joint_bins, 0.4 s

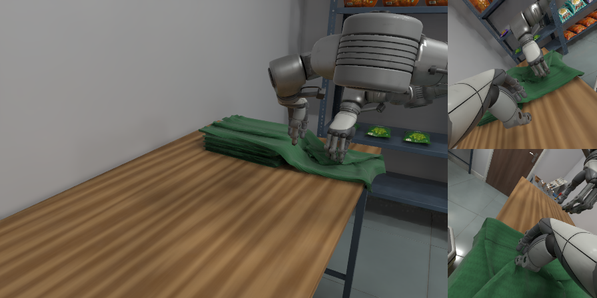R joints 51 45 -56 124 71 -62 -2, 518 -23 44, 0 3 -100, 12 99 3, 10, tips 16 37 135, 25 63 135, 6 64 135, -12 65 132. L joints 84 71 -81 115 115 -42 -28, 595 165 153, 2 -7 -100, -20 98 -7, 35, tips 14 -25 134, 25 -76 136, 7 -76 136, -11 -77 131. Torso joints 653. Base. Camera 234 1051 475, 53 -76 -36, -82 -57 0

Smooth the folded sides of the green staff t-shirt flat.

122 125 123 123 121 133 123 26 128 128 128 128 128 128 128 128 128 128 128 128 128 128 128 128 128 128 128 87 128 128 128 128 128 128 128 128 128 128 128 128 128 128 128 128
